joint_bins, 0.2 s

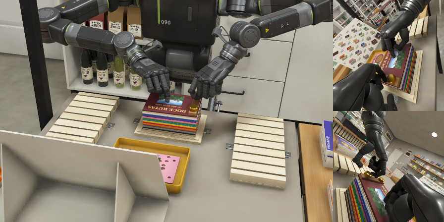R joints 87 36 -90 118 -161 36 -115, 500 61 884, 36 43 -83, 52 64 56, 0, tips 21 44 80, 17 48 124, 6 43 74, -10 40 66, -23 39 60. L joints 128 60 -121 121 87 -40 19, 468 174 884, 3 -3 -100, -72 69 -4, 19, tips 17 -24 106, 17 -71 108, 6 -44 74, -10 -40 65, -22 -39 60. Torso joints 185. Camera 1547 304 1531, -82 -19 -54, -24 97 2

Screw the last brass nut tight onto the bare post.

129 128 128 129 129 129 128 0 128 128 128 128 129 129 128 128 128 128 128 128 128 128 128 135 124 123 141 116 128 151 49 128 128 128 128 129 128 128 128 128 128 128 128 128 128 128 127
